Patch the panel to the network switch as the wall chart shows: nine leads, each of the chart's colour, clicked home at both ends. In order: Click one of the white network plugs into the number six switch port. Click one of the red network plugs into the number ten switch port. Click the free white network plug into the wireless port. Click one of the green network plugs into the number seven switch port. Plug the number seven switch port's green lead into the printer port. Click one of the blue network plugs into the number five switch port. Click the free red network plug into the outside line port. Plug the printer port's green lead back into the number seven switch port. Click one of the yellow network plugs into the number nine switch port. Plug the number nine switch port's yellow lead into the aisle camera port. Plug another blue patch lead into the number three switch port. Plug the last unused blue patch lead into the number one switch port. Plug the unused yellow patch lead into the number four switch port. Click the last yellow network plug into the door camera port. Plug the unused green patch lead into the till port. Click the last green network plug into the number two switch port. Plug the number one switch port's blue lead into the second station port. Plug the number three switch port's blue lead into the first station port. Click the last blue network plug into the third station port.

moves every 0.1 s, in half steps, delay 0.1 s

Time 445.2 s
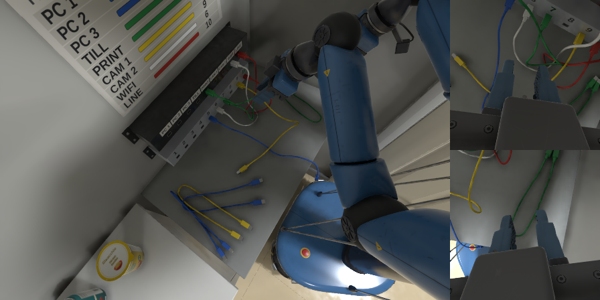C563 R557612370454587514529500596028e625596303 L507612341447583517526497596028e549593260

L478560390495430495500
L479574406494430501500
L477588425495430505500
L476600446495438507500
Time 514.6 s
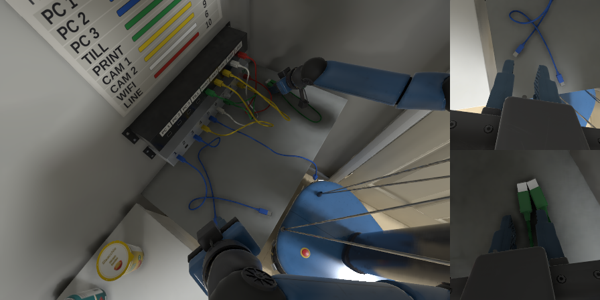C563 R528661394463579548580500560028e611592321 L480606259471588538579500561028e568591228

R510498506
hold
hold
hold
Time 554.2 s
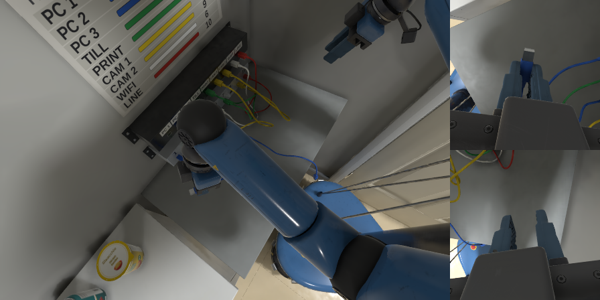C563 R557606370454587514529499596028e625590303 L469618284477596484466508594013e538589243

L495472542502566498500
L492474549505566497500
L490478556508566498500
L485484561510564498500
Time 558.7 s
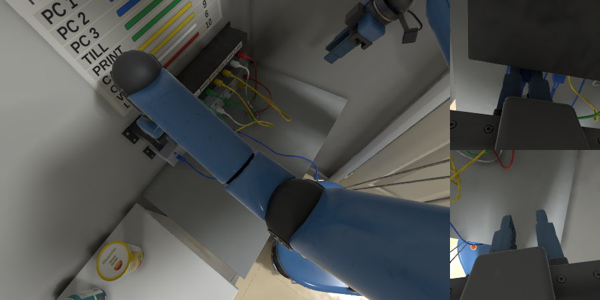C563 R557606370453587514529499596028e625590303 L452612316491599506557500582013e515577262

L482500512
L481502514
L481502514506500507500
L480502513509500512500
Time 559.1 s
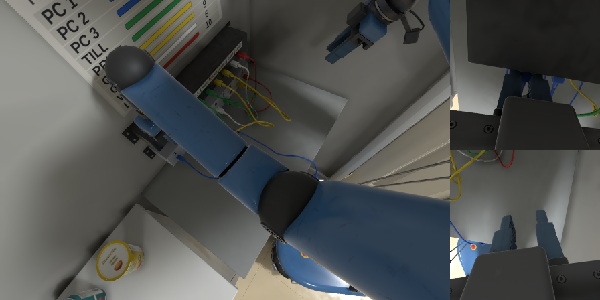C563 R558606370453587515529499596028e625590303 L452612316495600503557500582013e512574265

L480502513511500514500
L480500513508500510500
L486500511503500503500
L488498509500500500500
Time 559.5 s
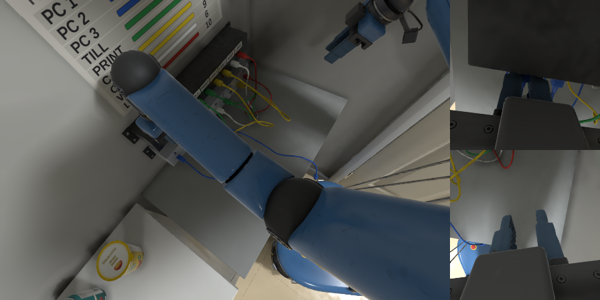C563 R557606370453587514529499596028e625590303 L451612317489599508557500582013e515576263

hold
hold
hold
L495500505
L500500500
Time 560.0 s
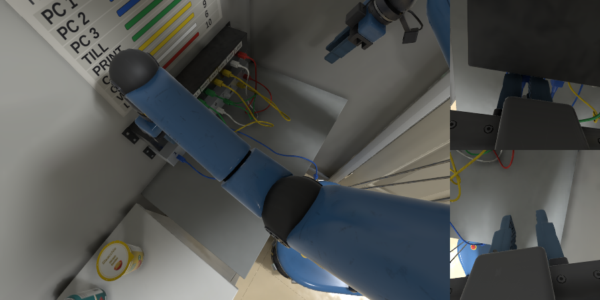C563 R557606370453587514529499596028e625590303 L451612317490599507557500582013e514576263

L502500500
L504498499500500500500
L504498499
hold
hold
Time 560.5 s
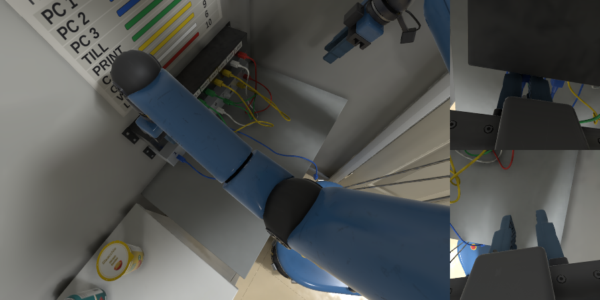C563 R557606371454587514529499596028e625590304 L451612317489599508557500582013e515577262

L503498497500500500515
hold
hold
hold
hold
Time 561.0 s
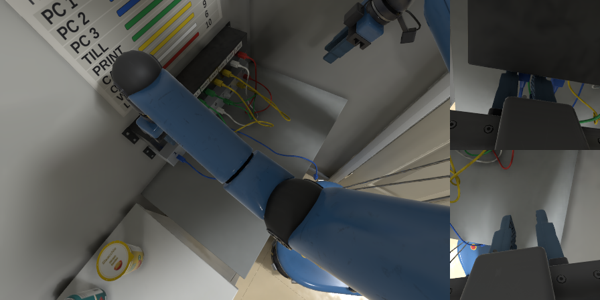C563 R557606371454587514529500596028e625590303 L451612317489599508557500582026e516577262

hold
R498510490494504499500 L504494499
R496526472482508502500 L507480494
R495544450469514501500 L520474481
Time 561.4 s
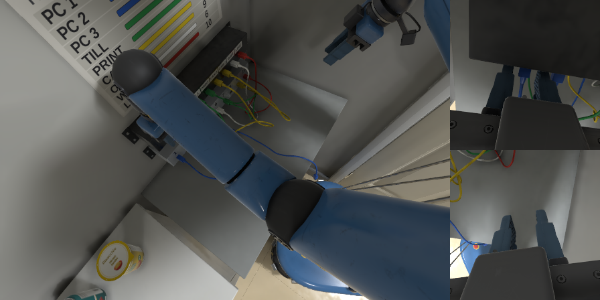C563 R556608369454588512531503595028e626590303 L452611316489599508557500582028e516577262

R497562429457520499500 L539480463502502500500
R499574412450526497500 L550488438506508501500
R505580403445528494500 L553494413513514503500
R511580399444530488500 L551498399516518507500
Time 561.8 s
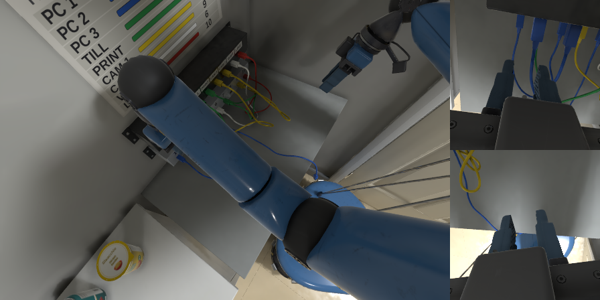C563 R556622353456589490546532583028e630588299 L460607306488599512560498580028e522582256

R517578400443532484500 L549500395516518509500
R523576401445532481500 L544500394517518511500
R530576401446530477500 L542500394516518515500
R534576404447530473500 L541498397514516519500
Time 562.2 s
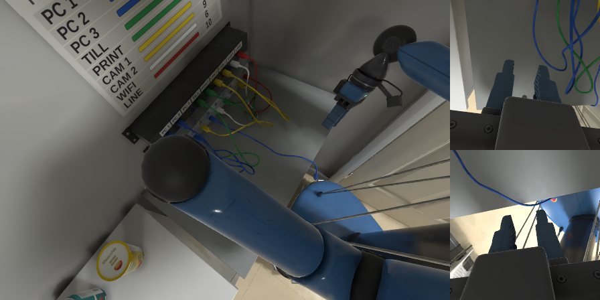C563 R560640330462585463568553550028e637586295 L470607283483595526571493570028e539590238

R539574406448530468500 L540498401513514520500
R541572409450530466500 L533498415510512518500
R544574412451528464500 L525498435508510517500
R544578419451526462500 L514500460503506512500
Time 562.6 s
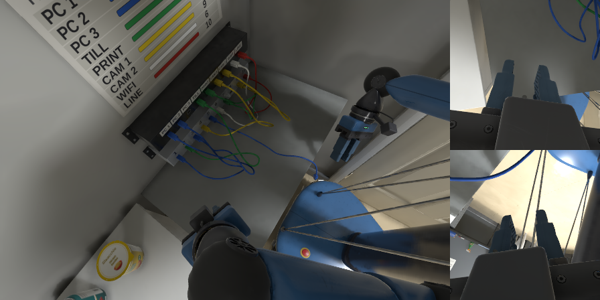C563 R569656310470574439588545512028e640585294 L479606263473589537579498562028e561591228

R539582428449526462500 L504502483
R531580444452528466500
R517574464456534469500
R503566485461542474500
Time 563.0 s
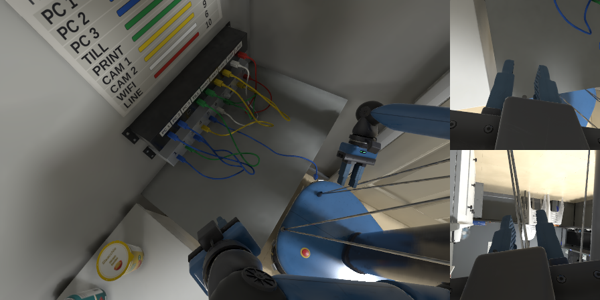C563 R577676295471552420596514475028e631589300 L480606259471588538580500560028e568591228

R489554506469552480500
R479546527478560484500
R475540544487564487500
R474534557492564490500
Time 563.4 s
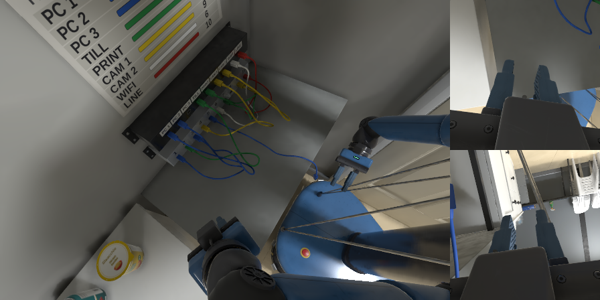C563 R573686300443542430576494435028e619591307 L480606259471588538580500560028e568591228

R477532564496562491500
R483528563498556492500
R491520551499544494500
R498512535501528496500
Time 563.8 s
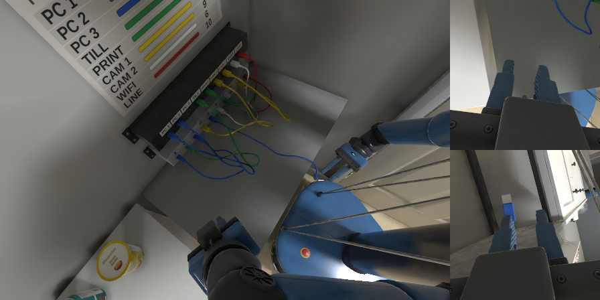C563 R569692312422544454546489412028e615591310 L480606259471588538580500560028e568591228

R501506514502512498500
R500502502
hold
hold
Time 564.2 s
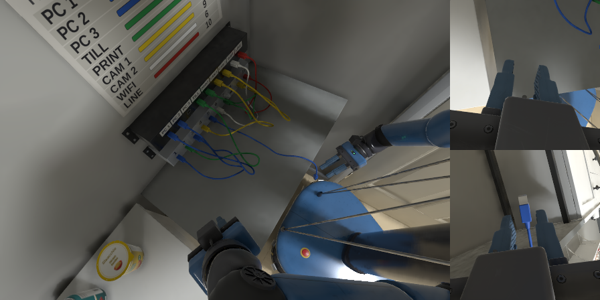C563 R569693315419545462537489408028e615591310 L480606259471588538580500560028e568591228

R491500496498498500500
R480500492498496502500
R475500489498496502500
R473502490497498503500
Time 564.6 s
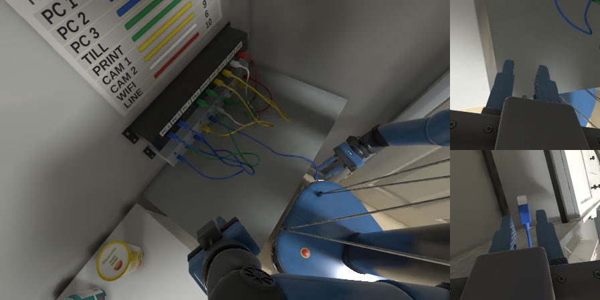C563 R566693314420544460539488409028e615592312 L480606259471588538580500560028e568591228

R476504491
R482504494
R491502496
R498500498500500500500
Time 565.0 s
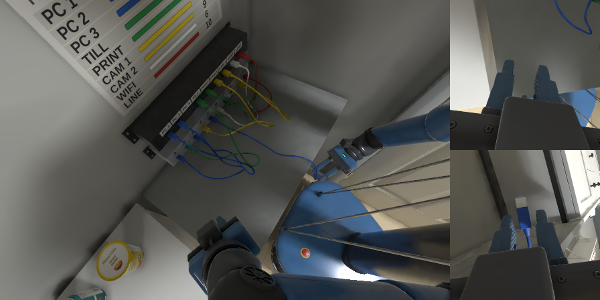C563 R561694312420543459540487409028e615592317 L480606259471588538580500560028e568591228

hold
R500498500500500500472
hold
hold
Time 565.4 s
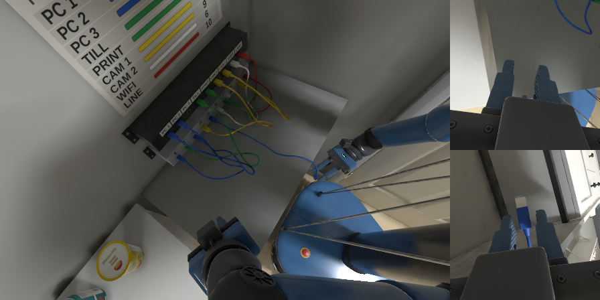C563 R561694312420543458540487409028e616592317 L480606259471588538580500560028e568591228

hold
hold
hold
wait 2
R505496487503490497500
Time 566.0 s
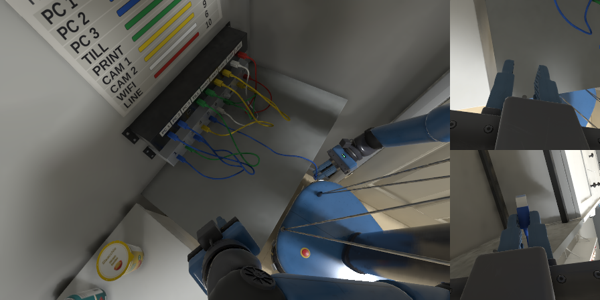C563 R561694312420543458540487409013e616592316 L480606259471588538580500560028e568591228

R510490473507478494500
R518480461511466494500
R524470460517458492500
R525458466523454491500
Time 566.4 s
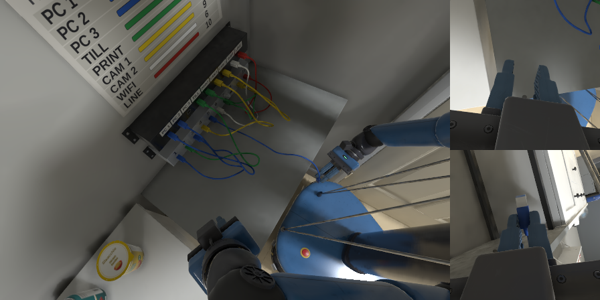C563 R564691306431549447557491418013e624590303 L480606259471588538580500560028e568591228

R525448476527454492500
R520438489534452495500
R515426501538450498500
R503416514543450501500
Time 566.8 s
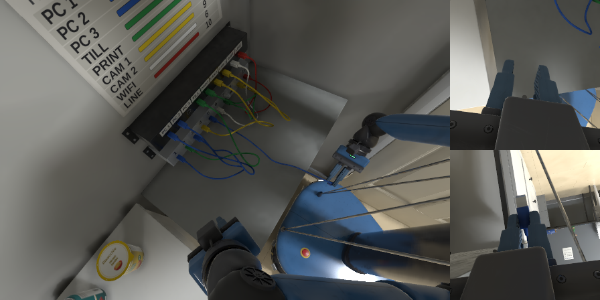C563 R569681301453564440579501439013e636587296 L480606259471588538580500560028e568591228

R491412523546454504500
R477410527547456510500
R464410532548456514500
R448412534547456516500
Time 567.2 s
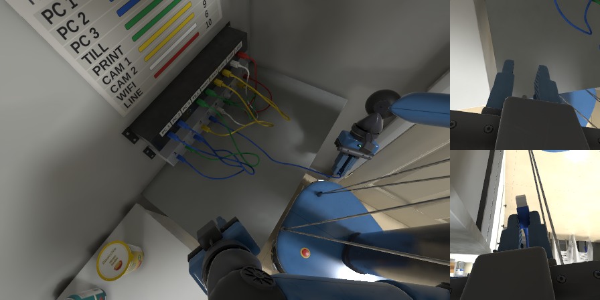C563 R567659307471584455595522479013e652582302 L480606259471588538580500560028e568591228

R437414532547458520500
R427414530546458523500
R416416527546458525500
R408420518544462525500
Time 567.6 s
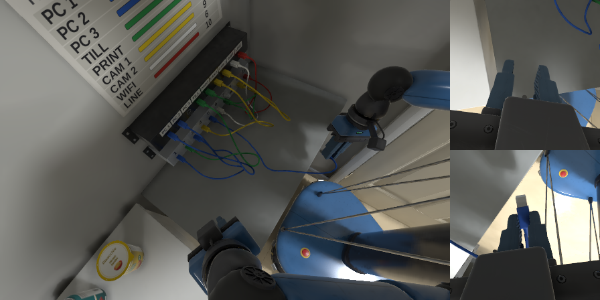C563 R555643313469592474592535516013e651584310 L480606259471588538580500560028e568591228

R405422513544464525500
R403422507542464524500
R403420499540466522500
R408418492537472520500
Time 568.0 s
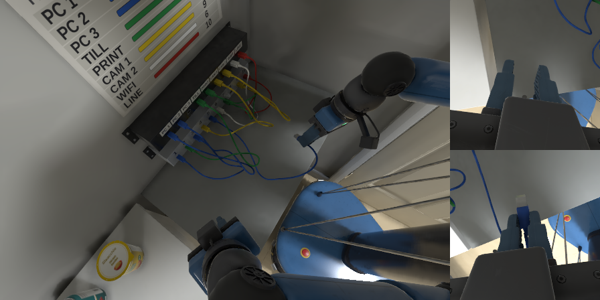C563 R534625316457590495575539553013e638589318 L480606259471588538580500560028e568591228

R411414487537474519500
R412414480534478517500
R411416477532480515500
R408430481530484506500
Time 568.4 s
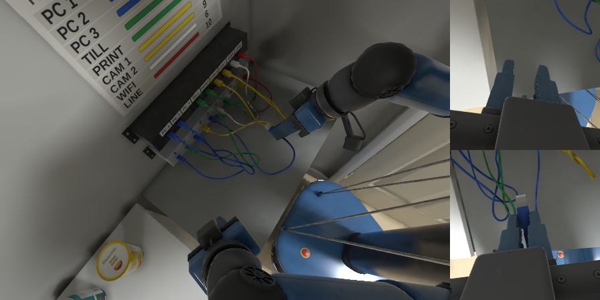C563 R512604312442581510555529579013e613592318 L480606259471588538580500560028e568591228

R403452488527490494500
R406492510518498478500
R418538538504506462500
R427558557497508460500
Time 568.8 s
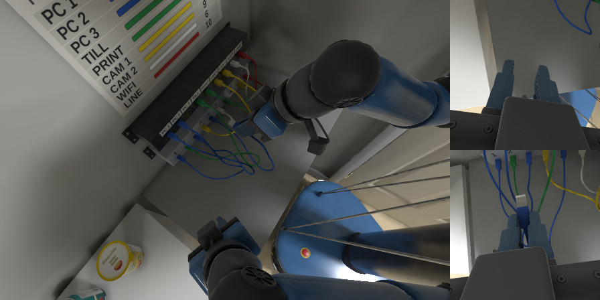C563 R494597311447582520551512585013e592589313 L480606259471588538580500560028e568591228

R429554567494508464500
R432542562495506477500
R437530549
R450518533
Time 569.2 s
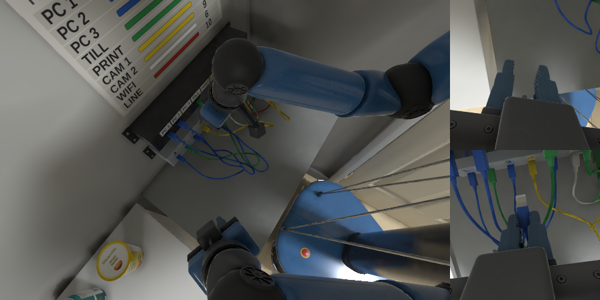C563 R477609324471594520557500582013e570580316 L480606259471588538580500560028e568591228

R462510525
R479504515
hold
R500500502
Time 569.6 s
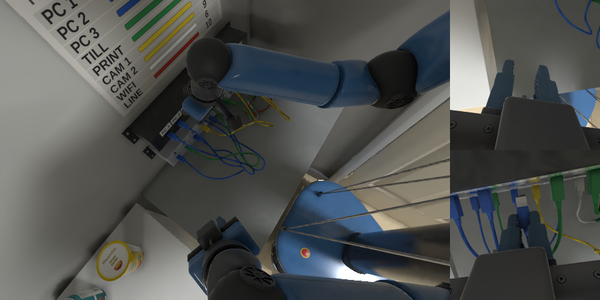C563 R468611330471594520557500582013e563575318 L480606259471588538580500560028e568591228

hold
hold
hold
hold
